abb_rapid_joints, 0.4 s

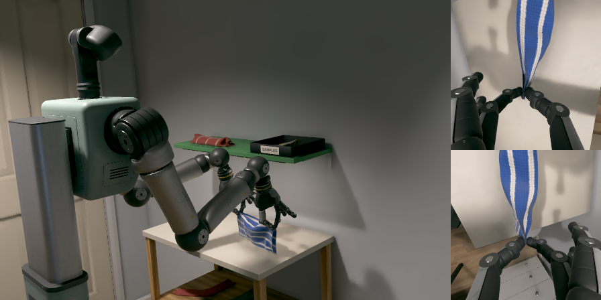R joints 18 0 -8 99 5 -101 9, 607 -193 129, 28 1 -96, 95 -12 28, 0, tips 0 -10 146, 23 77 145, 0 8 147, -23 84 143. L joints 31 -12 -7 78 -47 -96 48, 641 23 130, 26 -10 -96, -95 15 -27, 0, tips 0 6 145, 23 -78 145, 0 -11 147, -23 -78 145. Torso joints 806. Base. Camera -576 -1282 701, 66 73 -18, 74 -67 -6
T_ROB_R: MoveAbsJ [18.0,0.4,-7.5,99.0,5.4,-100.5,8.8], vmax, fine, tool0;
T_ROB_R: g_MoveTo 0.0;
T_ROB_R: Set_thumb [0.0,-9.6,145.6];
T_ROB_R: Set_index [23.0,77.4,145.3];
T_ROB_R: Set_middle [0.0,7.5,146.7];
T_ROB_R: Set_ring [-23.0,84.1,143.0];
T_ROB_L: MoveAbsJ [30.7,-12.1,-6.6,77.7,-47.5,-95.7,48.3], vmax, fine, tool0;
T_ROB_L: g_MoveTo 0.0;
T_ROB_L: Set_thumb [0.0,5.8,145.3];
T_ROB_L: Set_index [23.0,-77.7,144.7];
T_ROB_L: Set_middle [0.0,-11.3,146.7];
T_ROB_L: Set_ring [-23.0,-77.9,145.1];
Set_torso [806.3];
Set_base [0.0,0.0,0.0];

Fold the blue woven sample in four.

T_ROB_R: MoveAbsJ [20.1,-1.6,-5.0,96.5,2.7,-97.7,3.0], vmax, fine, tool0;
T_ROB_R: Set_thumb [0.0,13.9,132.8];
T_ROB_R: Set_index [23.0,77.3,145.4];
T_ROB_R: Set_middle [0.0,-24.5,126.9];
T_ROB_R: Set_ring [-23.0,88.9,139.4];
T_ROB_L: MoveAbsJ [29.4,-9.9,-10.4,81.5,-44.4,-95.4,53.8], vmax, fine, tool0;
T_ROB_L: g_MoveTo 0.4;
T_ROB_L: Set_thumb [0.0,-16.6,132.7];
T_ROB_L: Set_index [23.0,-77.5,144.8];
T_ROB_L: Set_middle [0.0,20.6,127.9];
T_ROB_L: Set_ring [-23.0,-77.7,145.2];
Set_base [0.0,-0.1,0.0];
